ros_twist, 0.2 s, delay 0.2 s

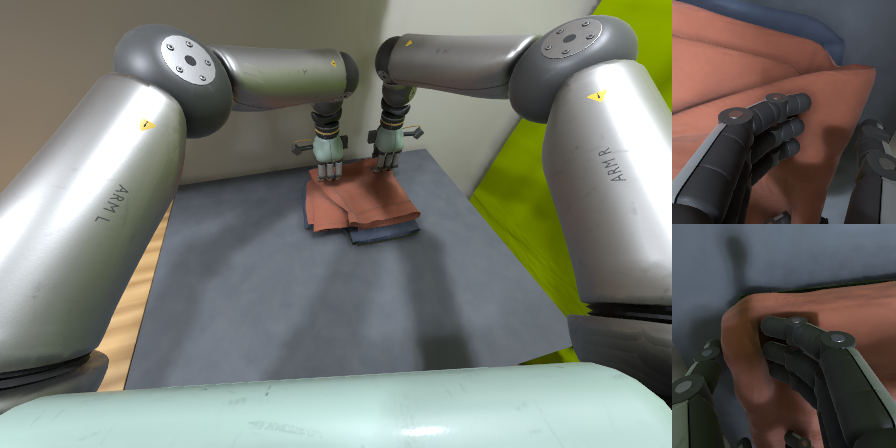R 690 -170 64, 1 1 -100, -99 -17 -1, 34, tips 0 -62 149, 23 -8 141, 0 -11 141, -23 -8 141. L 656 -3 61, -1 0 -100, 98 17 -1, 51, tips 0 78 144, 23 12 140, 0 10 140, -23 9 141. Base. Head -3 52. Camera 136 3 513, 61 -4 -79, -5 -100 1

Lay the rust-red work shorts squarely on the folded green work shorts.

right_twist: {linear: {x: 0.000, y: 0.000, z: 0.000}, angular: {x: 0.00, y: 0.00, z: 0.00}}
right_gripper: {position: 0.043}
right_thumb: {thumb_x: 0.000, thumb_y: -0.013, thumb_z: -0.001}
right_index: {index_x: 0.000, index_y: 0.000, index_z: 0.000}
right_middle: {middle_x: 0.000, middle_y: 0.000, middle_z: 0.000}
right_ring: {ring_x: 0.000, ring_y: 0.000, ring_z: 0.000}
left_twist: {linear: {x: 0.000, y: 0.000, z: 0.000}, angular: {x: 0.00, y: 0.00, z: 0.00}}
left_gripper: {position: 0.050}
left_thumb: {thumb_x: 0.000, thumb_y: 0.000, thumb_z: 0.000}
left_index: {index_x: 0.000, index_y: 0.000, index_z: 0.000}
left_middle: {middle_x: 0.000, middle_y: 0.000, middle_z: 0.000}
left_ring: {ring_x: 0.000, ring_y: 0.000, ring_z: 0.000}
cmd_vel: {linear: {x: 0.000, y: 0.000}, angular: {z: 0.00}}
head: {pan: 0.00, tilt: 0.00}
